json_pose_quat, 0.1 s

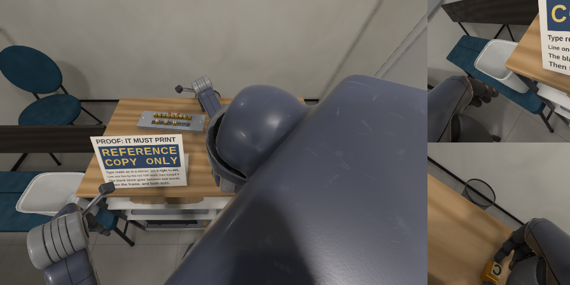R 424 -635 23, 0 1 -100, 40 -92 -1, 15, tips 15 26 124, 15 69 125, 6 44 74, -10 40 66, -21 39 60. L 428 3 97, 0 0 -100, -100 0 0, 96, tips 15 12 123, 21 -106 124, 4 -106 125, -13 -107 122, -28 -104 102. Base. Head -62 54. Camera 67 -67 639, 27 -52 -81, -88 -47 0
{"right": {"position": [0.424, -0.635, 0.023], "rotation": [0.003, -0.979, -0.205, 0.001], "gripper": 0.015, "thumb": [0.015, 0.026, 0.124], "index": [0.015, 0.069, 0.125], "middle": [0.006, 0.044, 0.074], "ring": [-0.010, 0.040, 0.066], "little": [-0.021, 0.039, 0.060]}, "left": {"position": [0.428, 0.003, 0.097], "rotation": [0.000, 0.707, -0.707, -0.001], "gripper": 0.096, "thumb": [0.015, 0.012, 0.123], "index": [0.021, -0.106, 0.124], "middle": [0.004, -0.106, 0.125], "ring": [-0.013, -0.107, 0.122], "little": [-0.028, -0.104, 0.102]}, "base": [0.000, 0.000, 0.000], "head": [-1.083, 0.943]}

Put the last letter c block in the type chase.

{"right": {"position": [0.424, -0.635, 0.024], "rotation": [0.002, -0.979, -0.205, 0.001], "gripper": 0.012, "thumb": [0.016, 0.030, 0.124], "index": [0.015, 0.066, 0.125], "middle": [0.006, 0.043, 0.074]}, "left": {"rotation": [0.001, 0.707, -0.707, -0.002]}, "head": [-1.081, 0.942]}
